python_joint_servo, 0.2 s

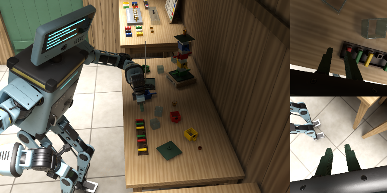R joints 75 98 -55 121 -64 71 -63, 351 -394 975, 5 44 -90, 99 -14 -1, 27. L joints 74 48 -58 115 -119 99 83, 457 251 856, 9 4 -100, 45 -89 1, 27. Torso joints 430. Base. Camera 928 -984 1968, -27 74 -61, 94 33 -1
right.servo_j([1.317, 1.715, -0.965, 2.117, -1.117, 1.244, -1.093])
right.gripper.move(0.027)
left.servo_j([1.287, 0.842, -1.010, 2.005, -2.076, 1.734, 1.451])
left.gripper.move(0.027)
torso.move(0.430)
base.move(0.000, 0.000, 0.000)

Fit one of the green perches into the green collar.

right.servo_j([1.319, 1.717, -0.964, 2.119, -1.115, 1.244, -1.094])
left.servo_j([1.344, 0.724, -1.047, 1.935, -2.030, 1.771, 1.469])
